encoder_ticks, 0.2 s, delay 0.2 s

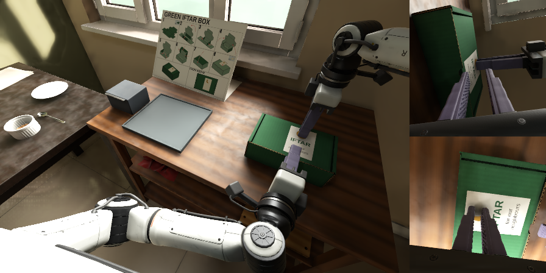R joints 101 16 -111 54 -71 82 -43, 603 -152 89, 0 0 -100, -98 21 0, 12. L joints 33 4 -79 109 140 79 -20, 481 -111 104, 95 -25 -18, 18 -4 98, 30. Torso joints 290. Base. Head 17 47. Camera 146 23 479, 65 20 -73, 29 -96 0
3194,2229,785,2665,1243,2980,1562,12,2419,2094,1147,3285,3637,2947,1815,30,290,0,0,2048,2240,2582

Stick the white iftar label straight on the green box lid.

3230,2295,780,2853,1230,2953,1673,12,2446,2362,1154,3433,3687,2703,1888,30,290,0,0,2048,2239,2582
